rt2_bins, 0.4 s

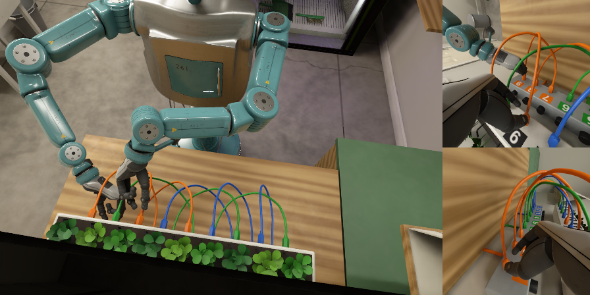R 654 -170 146, 76 3 -65, -4 100 0, 9, tips 15 30 124, 15 64 125, 7 44 72. L 632 -49 304, 77 32 -56, 0 87 50, 9, tips 15 -29 124, 15 -64 125, 7 -43 74. Base. Camera 767 159 975, -44 -3 -90, -14 99 3

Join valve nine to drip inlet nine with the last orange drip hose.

0 69 116 135 128 127 122 233 128 128 128 128 128 128 128 128 129 74 129 133 128 128 128 232 128 128 128 128 129 128 128 128 128 128 128 128
